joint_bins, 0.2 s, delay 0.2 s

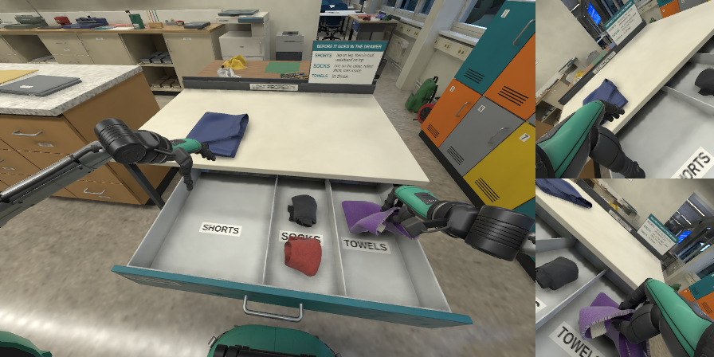R joints 68 91 -82 132 25 -38 67, 470 -285 804, 21 3 -98, 97 12 21, 6, tips 15 30 124, 22 52 126, 4 52 125, -12 46 121, -28 88 110. L joints 39 69 -30 123 53 -62 31, 522 244 870, 10 -3 -99, -96 25 -11, 96, tips 15 11 123, 21 -105 125, 4 -104 125, -12 -105 122, -28 -100 105. Torso joints 186. Base. Head 6 36. Camera 172 9 1231, 68 8 -73, 10 -100 -2

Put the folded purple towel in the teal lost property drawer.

125 128 126 130 120 127 135 0 128 128 128 128 128 128 128 128 128 128 128 128 128 128 128 128 128 128 128 128 128 128 255 128 128 128 128 128 128 128 128 128 128 128 128 128 128 128 128 128 128 128 128 128
